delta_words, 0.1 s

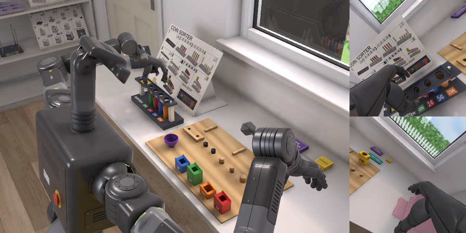R 268 711 740, 0 100 0, 85 0 53, 96, tips 15 -12 123, 21 106 124, 4 106 125, -13 107 122, -28 104 102. L -109 835 1540, -1 100 -1, -85 -1 -53, 69, tips 15 -4 124, 24 -89 125, 6 -89 125, -10 -41 62, -22 -40 56. Base. Camera 985, -2 55 84, 100 3 0

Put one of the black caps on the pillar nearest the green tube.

R right 0 L right 13 up 15 near 16 tipaway 0 open 1t500501500i500499500m500499500r500500503l500500502 B500500500
